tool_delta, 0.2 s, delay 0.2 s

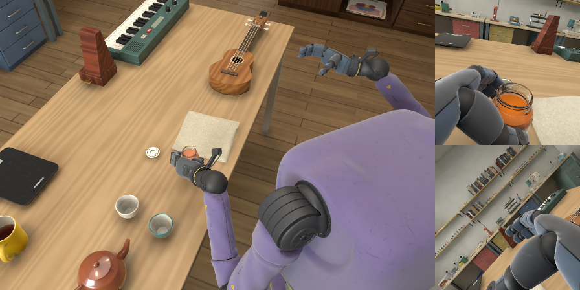R 311 650 881, -89 2 -45, -45 -3 89, 83, tips 17 -11 104, 26 92 107, 7 92 107. L -60 890 685, 11 64 76, 99 1 -15, 52, tips 18 -8 106, 26 -75 106, 7 -76 106. Camera 962, 2 77 64, 100 -3 0

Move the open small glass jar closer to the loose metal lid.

R500500500 L486529524482501515485t501466492i500525494m500515498
